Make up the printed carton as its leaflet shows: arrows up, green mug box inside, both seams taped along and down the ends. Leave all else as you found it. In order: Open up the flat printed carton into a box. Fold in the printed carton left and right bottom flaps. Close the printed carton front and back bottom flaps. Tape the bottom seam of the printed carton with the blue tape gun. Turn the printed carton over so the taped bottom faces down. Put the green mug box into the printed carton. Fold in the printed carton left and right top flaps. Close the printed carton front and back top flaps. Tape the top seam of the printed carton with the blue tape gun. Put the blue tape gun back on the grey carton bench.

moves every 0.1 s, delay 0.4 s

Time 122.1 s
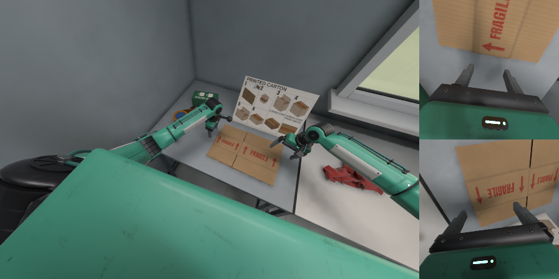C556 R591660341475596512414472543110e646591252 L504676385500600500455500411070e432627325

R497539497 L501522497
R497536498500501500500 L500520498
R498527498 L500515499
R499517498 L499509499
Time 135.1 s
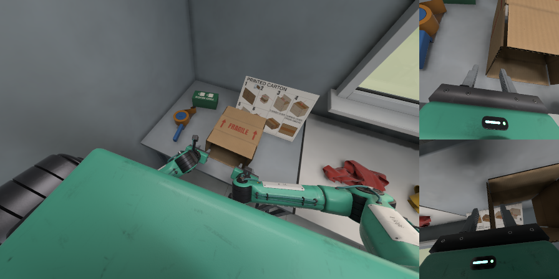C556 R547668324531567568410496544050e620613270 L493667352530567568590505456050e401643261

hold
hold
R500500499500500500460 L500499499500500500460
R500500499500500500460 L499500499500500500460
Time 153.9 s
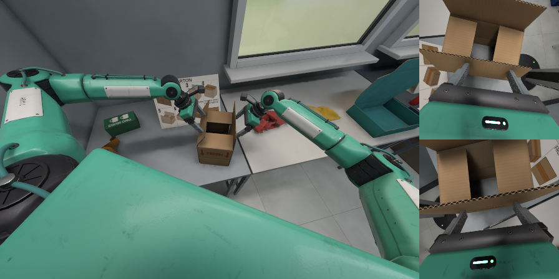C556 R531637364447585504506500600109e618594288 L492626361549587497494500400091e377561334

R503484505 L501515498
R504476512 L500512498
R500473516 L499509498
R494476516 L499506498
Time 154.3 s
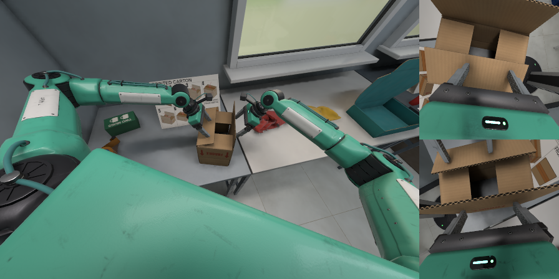C556 R531636364447585504506500600109e617593288 L498634361550587497494500400091e383565339

R481487510
R471500504e480498514
R467511502e478503512
R468518501
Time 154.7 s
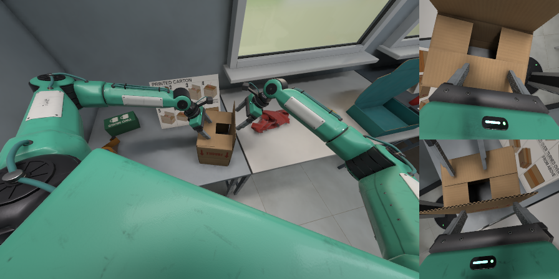C556 R531626370447585504506500600109e616589292 L499638361550586497494500400091e384567339

R476523500
R483522500
R489518499502499501500
R491513499505496500500
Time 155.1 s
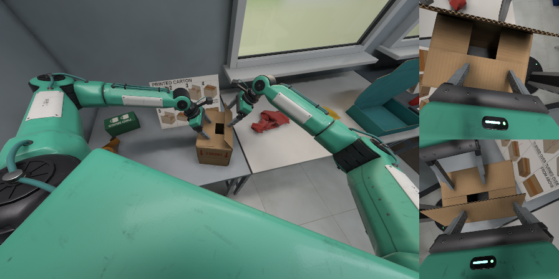C556 R520628373447585503506500600109e608588298 L499638361550587497494500400091e384567339

R489508499506488500500
R487503498506480501500
R486502497504476501500
R487503497501477500500
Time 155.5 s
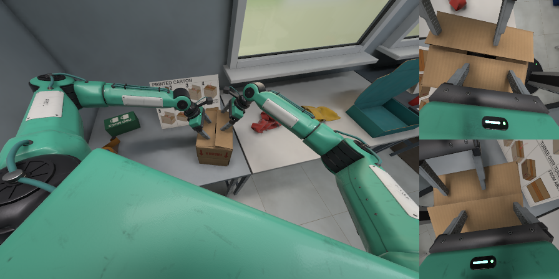C556 R514635373447585503503498600109e602592299 L499638361550587497494500400091e384567339

R491506498497485499500 L501503498
R496508499495493498500 L500502498
R499508499497497499500
R500507499 L501501498
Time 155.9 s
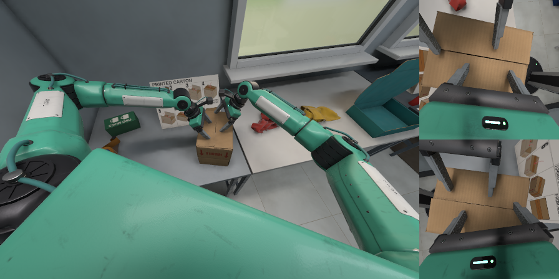C556 R508636372447584491473493596110e596592302 L499638361550587497494500400091e384567340

R501506499501500500500
hold
hold
L492494499498493497480
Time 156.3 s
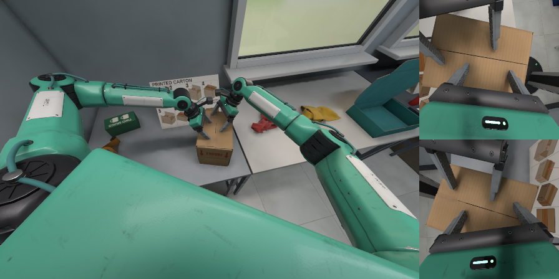C556 R506638372451584479462500592110e587590306 L499638361550587497494500400091e385567339

L481487498495486493500
L464483495492480492500
R500506499 L450483492490477494500
L442489490490477496500
L440497490490478498500
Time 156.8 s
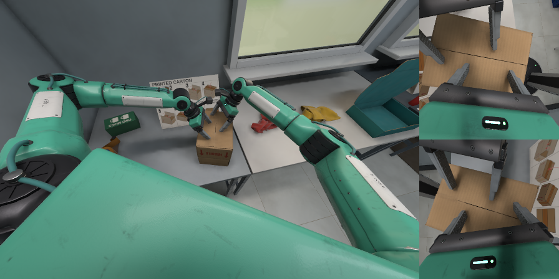C556 R506638372450584479462500592110e586590306 L498637361551586498498499400087e382567338

L440505489489480499500
L441511488489481500500
L441516488490481502500
L442519487490482503500
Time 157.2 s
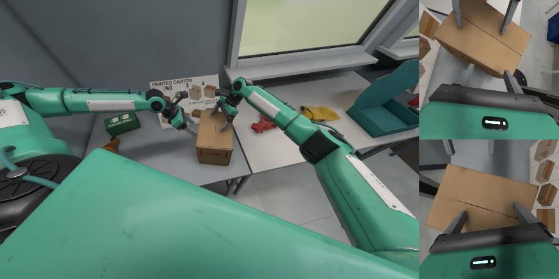C556 R506638372450584479462500592110e587590306 L481631358559581505526486404070e363562319

L442521487490483503500e487486464
Re501500500 L441522487490483504500e490489466
L441522487490482505500
L441523486490482506500
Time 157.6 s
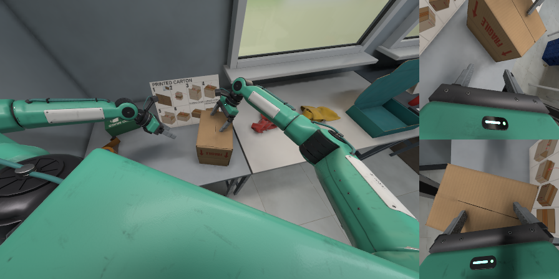C556 R506638372450584479462500592110e587590307 L450636352557582511557471423070e351553296

L441523485490482507500
L441521485491482508500
L440520484491481510500e499490487
L439518484490480511500e499493488
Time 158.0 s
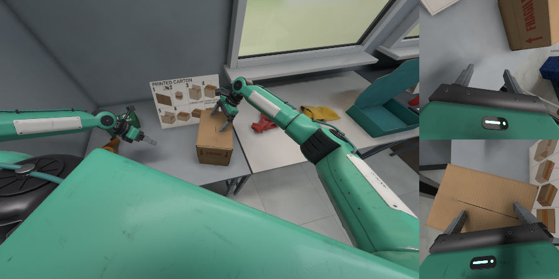C556 R506638373450584479462500592110e587589307 L424645346549586512577464447070e346546281

L438516484490477513500
L439514484491475515500
L445512484491474515500
L454511486491474515500
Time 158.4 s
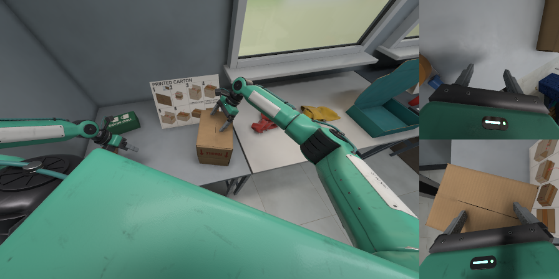C556 R507638373450584479462500592110e587589307 L397655339535593511592468477070e345541273

L472509492494479511500
L489505497497487507500
L498502498498494503500
hold
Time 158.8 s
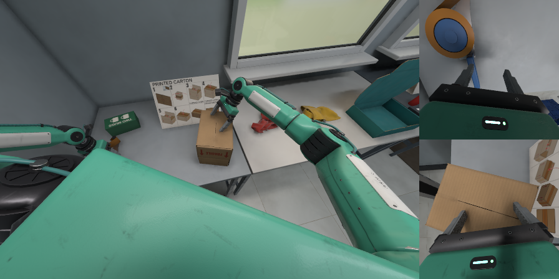C556 R507638373450584479462500592110e587589307 L373661333515599507598484512070e346537271

hold
hold
hold
hold
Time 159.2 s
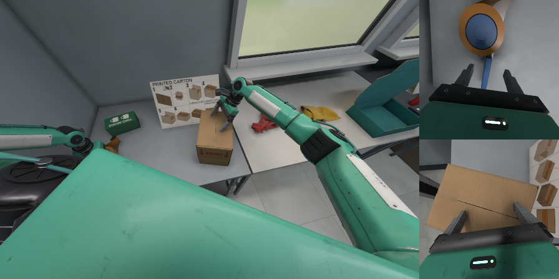C556 R507638373450584479462500592110e587589307 L362665330500600500592500539070e346537274

L501500500
L501500501
L501499500
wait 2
L500515499500499501500
L499531499500498501500
